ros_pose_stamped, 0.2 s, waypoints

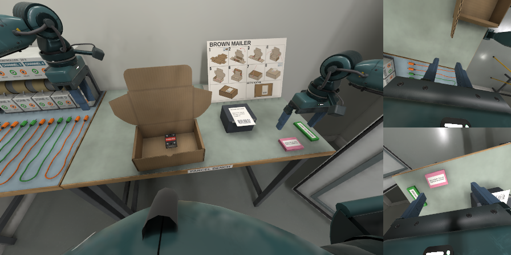R 418 -428 972, 2 0 -100, 3 100 1, 110. L 533 256 1059, -1 1 -100, -100 -3 1, 40. Base. Head -8 46. Camera 109 -12 1332, 69 -10 -72, -15 -99 0
right_pose: {position: {x: 0.4176, y: -0.4281, z: 0.9715}, orientation: {x: 0.015, y: 1.000, z: 0.003, w: 0.010}}
right_gripper: {position: 0.1100}
left_pose: {position: {x: 0.5334, y: 0.2562, z: 1.0588}, orientation: {x: -0.719, y: 0.695, z: 0.007, w: 0.000}}
left_gripper: {position: 0.0399}
base: {forward: 0.0000, left: 0.0000, turn_left: 0.000}
head: {pan: -0.148, tilt: 0.798}

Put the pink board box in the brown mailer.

right_pose: {position: {x: 0.4153, y: -0.4565, z: 0.9066}, orientation: {x: 0.016, y: 1.000, z: -0.001, w: 0.007}}
left_pose: {position: {x: 0.5333, y: 0.2559, z: 1.0585}, orientation: {x: -0.720, y: 0.694, z: 0.005, w: 0.002}}
base: {forward: 0.0001, left: -0.0002, turn_left: 0.000}
head: {pan: -0.146, tilt: 0.786}
